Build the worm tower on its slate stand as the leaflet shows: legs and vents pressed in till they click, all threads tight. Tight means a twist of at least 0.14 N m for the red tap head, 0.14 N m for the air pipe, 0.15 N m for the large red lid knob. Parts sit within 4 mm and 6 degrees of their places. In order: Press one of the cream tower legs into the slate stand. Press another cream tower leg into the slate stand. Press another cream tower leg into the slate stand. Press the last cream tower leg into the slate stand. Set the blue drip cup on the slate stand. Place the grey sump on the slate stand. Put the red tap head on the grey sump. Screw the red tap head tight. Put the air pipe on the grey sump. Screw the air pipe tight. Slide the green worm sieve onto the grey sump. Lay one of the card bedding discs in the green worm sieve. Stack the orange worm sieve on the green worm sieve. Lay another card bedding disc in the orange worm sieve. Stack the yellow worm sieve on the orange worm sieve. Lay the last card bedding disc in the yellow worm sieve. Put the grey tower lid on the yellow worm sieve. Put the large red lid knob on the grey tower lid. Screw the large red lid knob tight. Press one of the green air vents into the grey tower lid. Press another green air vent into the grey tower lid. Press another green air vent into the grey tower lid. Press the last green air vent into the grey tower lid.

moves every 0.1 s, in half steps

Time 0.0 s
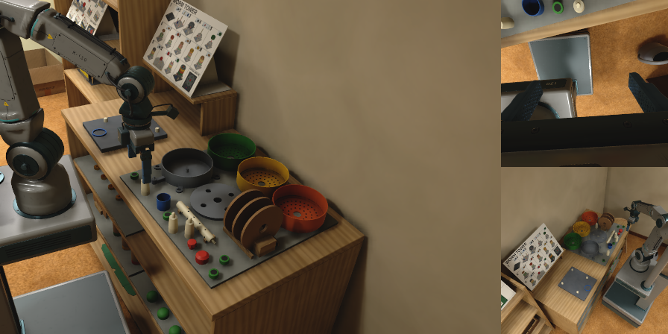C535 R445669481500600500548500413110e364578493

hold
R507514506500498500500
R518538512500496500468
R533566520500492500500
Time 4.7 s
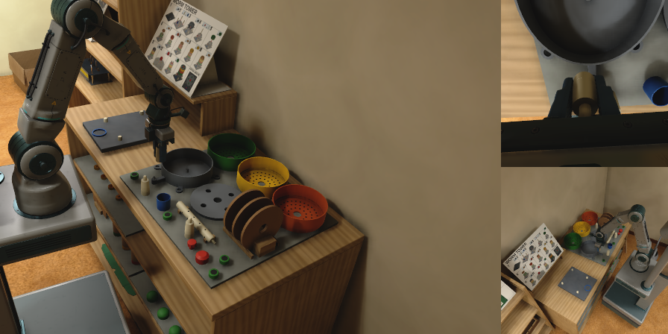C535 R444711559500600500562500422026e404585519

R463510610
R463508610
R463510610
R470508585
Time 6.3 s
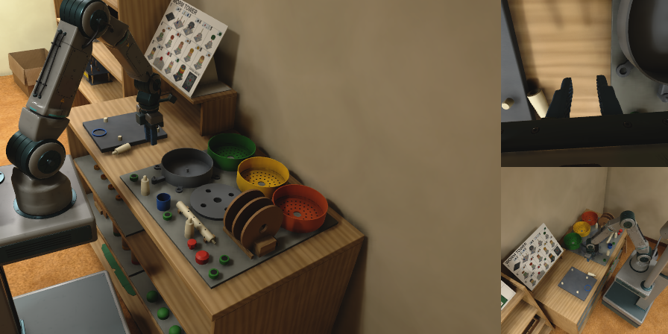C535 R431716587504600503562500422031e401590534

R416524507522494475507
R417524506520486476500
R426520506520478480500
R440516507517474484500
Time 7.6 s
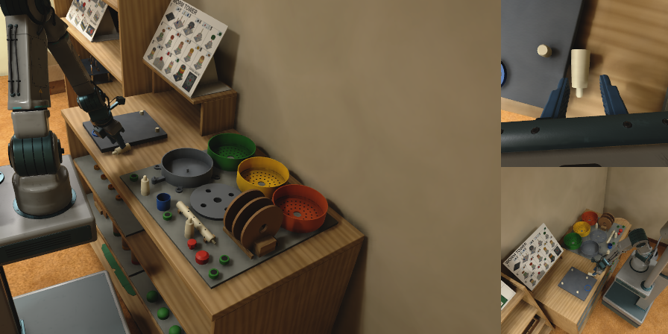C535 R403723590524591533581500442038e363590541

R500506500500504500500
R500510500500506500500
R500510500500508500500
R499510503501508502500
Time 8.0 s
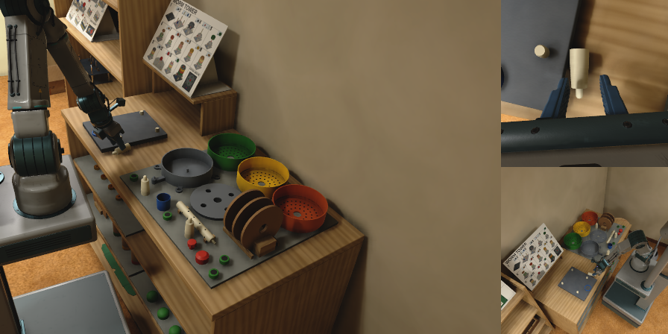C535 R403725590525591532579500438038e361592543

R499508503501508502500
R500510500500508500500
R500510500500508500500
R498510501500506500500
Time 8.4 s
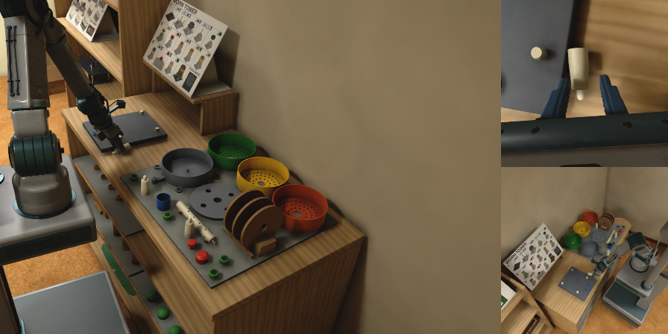C535 R402727590527591531575500434038e360594545

R500510500500504500500
R499512498
R500512500
R500512500
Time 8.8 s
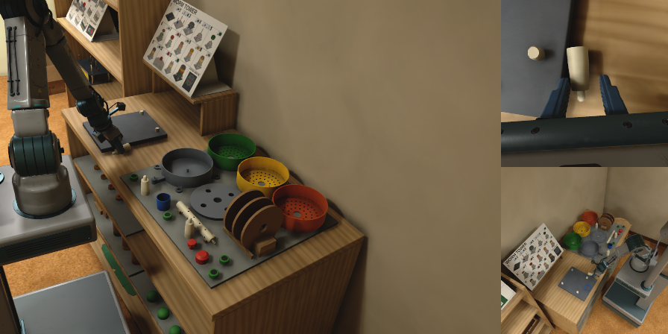C535 R402729590527591530574500433038e358596548

R500512500
R500512500
R500500500
hold
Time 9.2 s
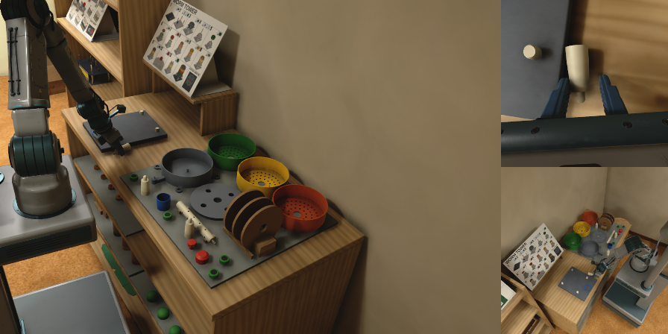C535 R403731590527591530574500433037e358597550

hold
hold
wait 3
R502500499
R503502497
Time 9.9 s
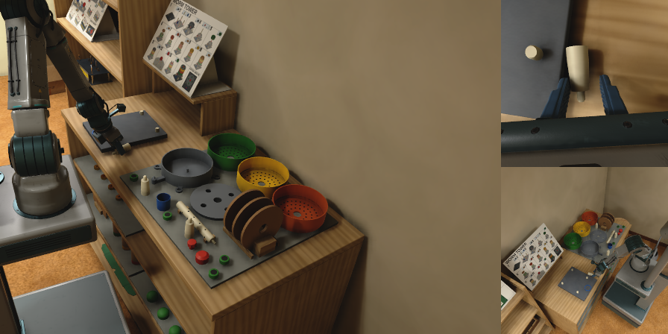C535 R403730590527591530574500433038e358596549

R503504497
R502508499
R500510500
R498510501
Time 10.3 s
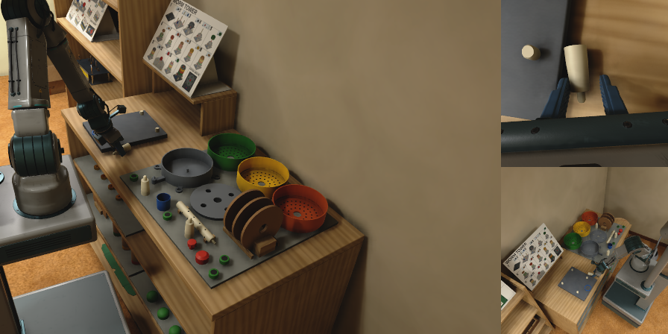C535 R403732590527591530574500433038e358597550

R500510500
R500508500
hold
hold
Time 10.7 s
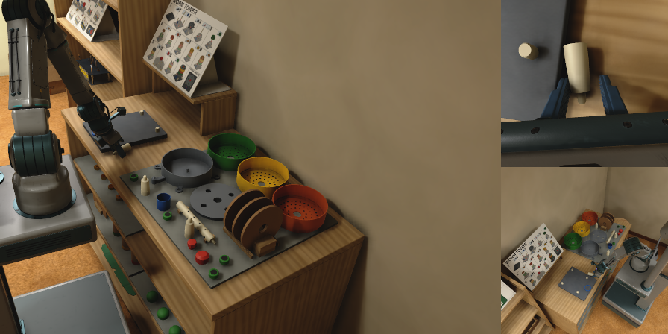C535 R403733590527591530574500433038e358599552

R500500500500500500474
hold
hold
hold
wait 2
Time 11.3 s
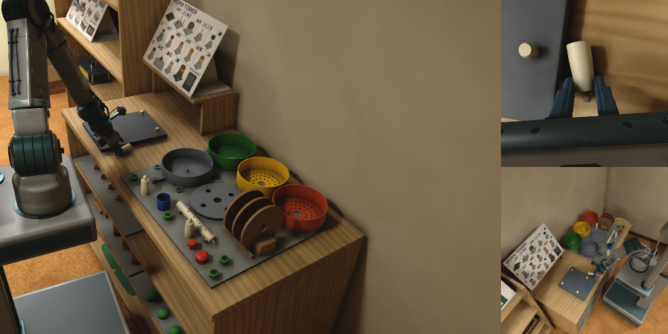C535 R403733590527591530574500433024e358599552

R500470500498502501500
R497442503495504504500
R492428512490510511500
R488432523481516517500
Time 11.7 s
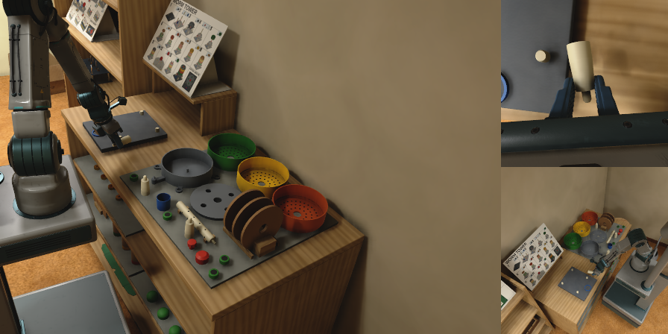C535 R402724591525593526572500430024e364591543

R485444531477522521500
R482458530476522524500
R480474529476522526500
R479480531477522528500
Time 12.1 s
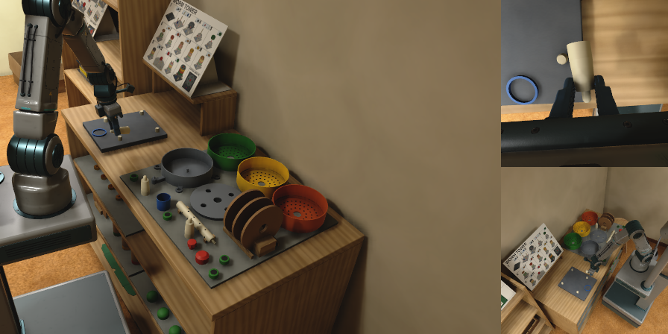C535 R399715597513599508560498420024e378588539

R477484532478522529500
R479488531480522529500
R479490531480524529500
R479490531482524530500
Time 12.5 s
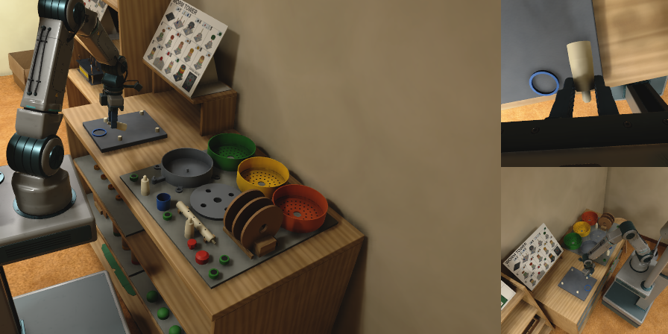C535 R394712604490599491545496411024e384593546

R480490533485522531500
R480492533485522531500
R478494534485522531500
R477494536486524532500
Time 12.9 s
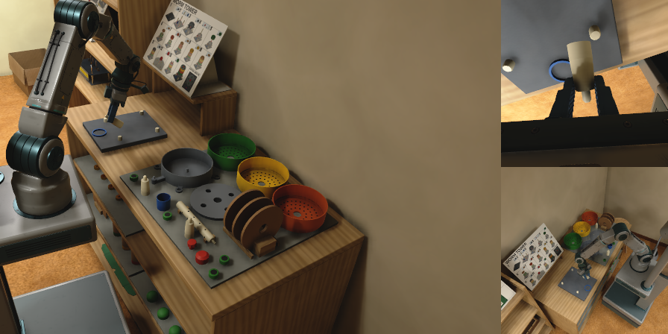C535 R389710611468593484532495405024e391599553

R479492536489524533500
R479492536490524533500
R479494536492522532500
R479492538493522534500
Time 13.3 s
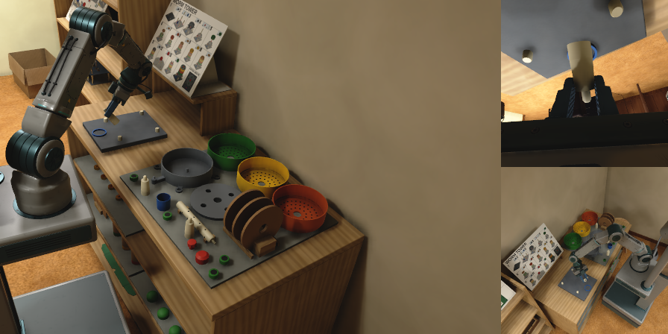C535 R385709619445582485517494402024e398606559

R479492538494522536500
R479492538496524535500
R480492539497524534500
R480490539497524534500
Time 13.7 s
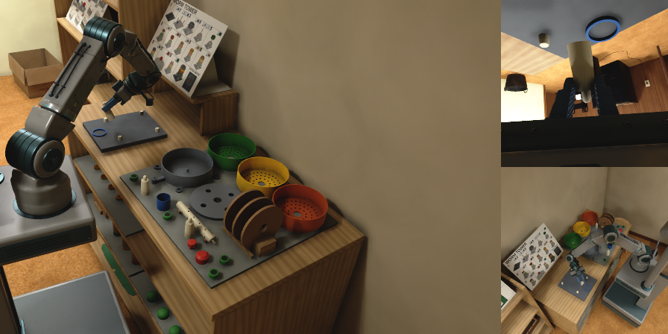C535 R381707627425566493503493400024e405614563

R481494541497522534500
R481496541500522535500
R483502540502524534500
R485508540504524533500
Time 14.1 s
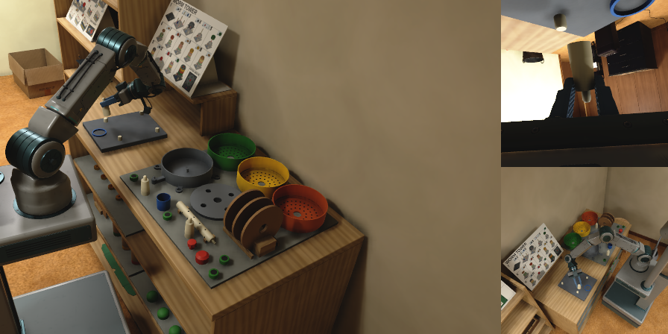C535 R377707634413549504491492401024e413622565

R486520532503520527500
R491530524503514521500
R494522511
hold
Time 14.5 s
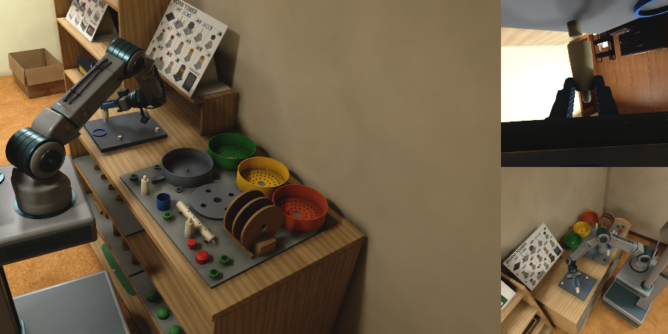C535 R375711639408535514481491402024e418630568

hold
R500500500
hold
R502502499502500499500
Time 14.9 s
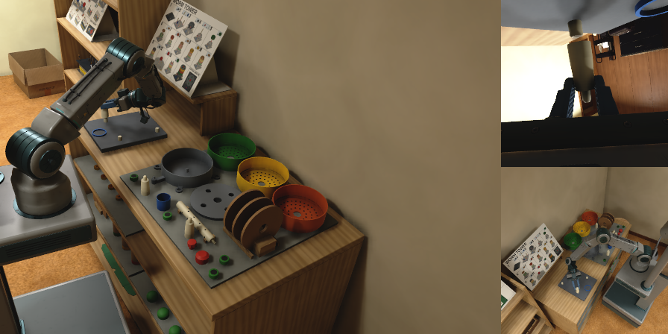C535 R375711639408536514481492402024e418630568

R502506499504500498500
R502508499
R500510500502500499500
R500512500
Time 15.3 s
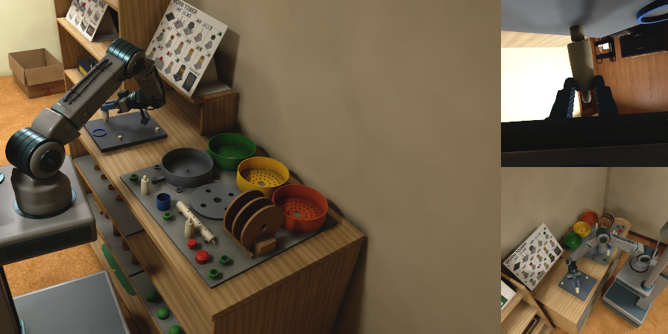C535 R375713639408536515481494402024e418631568

R500512500
R500512500
R500510500
R500510500
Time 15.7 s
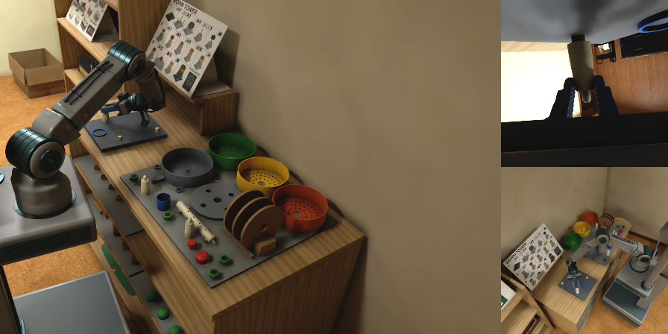C535 R375716639408536515481494402024e418632569

R500510500
R500512500
R500512500
R500512500
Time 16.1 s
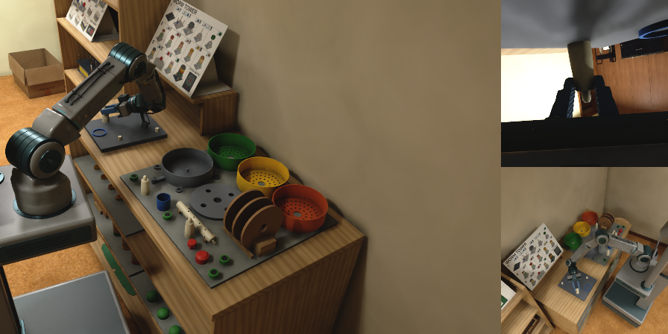C535 R375717639408536515482494402024e419634569

R500514500
R500518500
R500524500
R500524500
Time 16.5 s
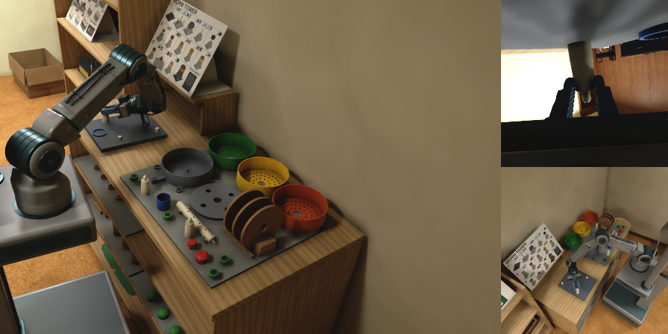C535 R375717639407534515482495402024e419635570

R501502502499500498500
hold
hold
hold
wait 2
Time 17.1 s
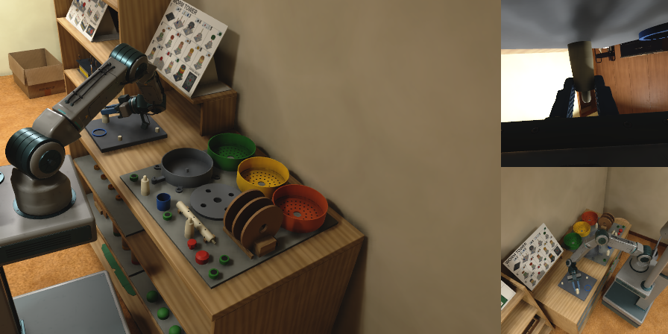C535 R375717639407535515482495402024e419635569

R500500500497502497500
R500498500
hold
hold
hold
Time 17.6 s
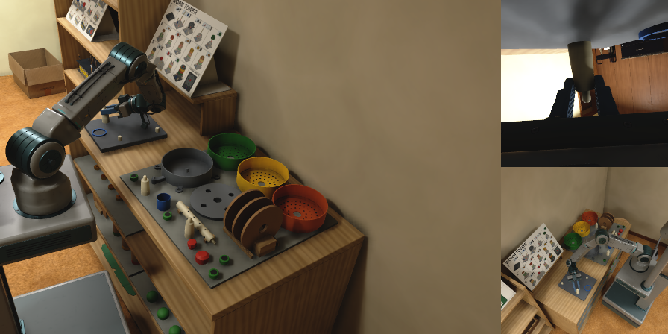C535 R375717639408536515481494402024e419634569

R500500500500500500520
R500496500
R501474497
R506448489498498496500
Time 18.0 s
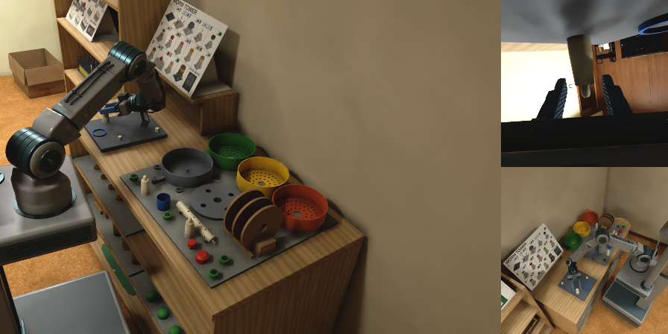C535 R375714639408536515481495402044e419633569

R519432463499492487500
R535436436497486479500
R547456414497482473500
R555478401498478470500
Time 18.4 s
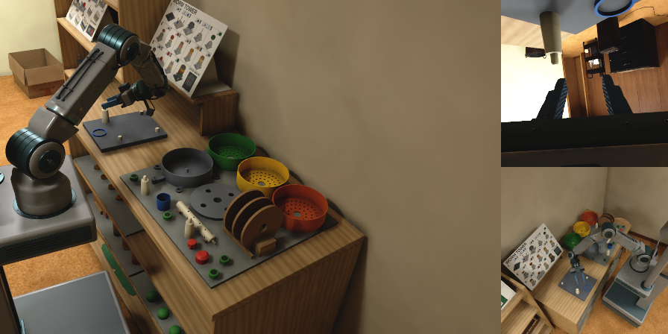C535 R383703626413549506490495401044e416617560

R557496396499478468500
R559504395498478466500
R559510395500476465500
R560512397503476466500
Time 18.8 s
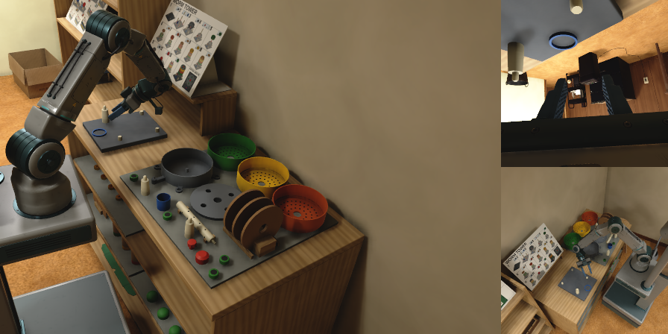C535 R393703608425566496502496400044e412605550

R561514396503476466500
R561512396505476467500
R560512399505476467500
R562512398507478466500
